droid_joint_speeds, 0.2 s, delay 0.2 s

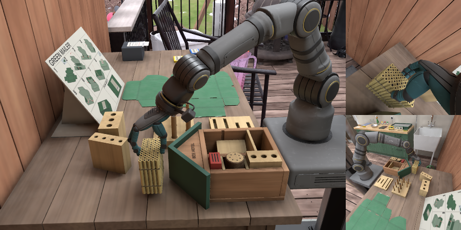R joints -34 25 -5 86 -23 40 46, 547 236 960, -2 2 -100, 100 -3 -2, 42, tips 13 11 105, 18 65 105, 3 66 105. Torso joints 483. Base. Camera 482 853 1400, 1 -87 -49, -100 1 -3

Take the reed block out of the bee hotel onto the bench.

[0.00, 0.00, 0.00, 0.00, 0.00, 0.00, 0.00, 0.66, 0.000, 0.000, 0.000, 0.000, 0.000, 0.000, 0.000, 0.000, 0.000, 0.000, 0.000, 0.000, 0.00]
